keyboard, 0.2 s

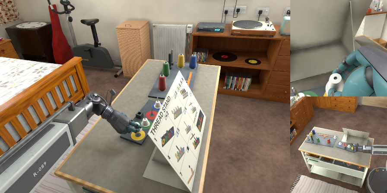R -90 623 626, 56 76 33, 54 -4 -84, 24, tips 15 28 121, 23 67 123, 6 69 122, -8 28 64, -17 31 56. Base. Camera 703, -5 59 81, 100 8 0

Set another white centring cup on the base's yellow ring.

> f20 x15
